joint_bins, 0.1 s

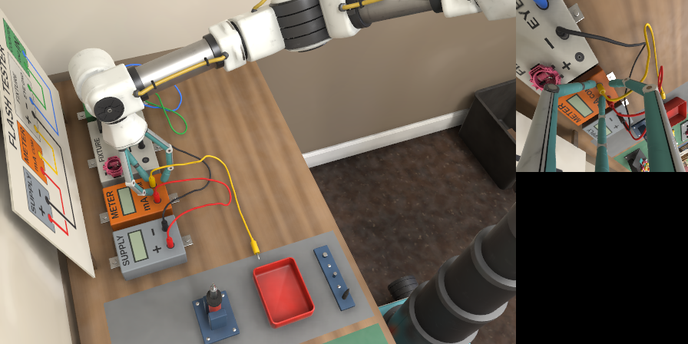R joints 46 37 -46 57 66 -91 -114, 574 -407 62, -18 18 -97, -50 83 24, 31, tips 0 -21 200, 20 11 200, -20 11 200. Torso joints 526. Base. Camera 577 194 981, -21 -51 -84, -95 31 5

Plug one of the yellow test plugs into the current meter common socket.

128 132 130 137 129 122 132 43 128 128 128 128 128 128 129 127 128 128 128 128 128
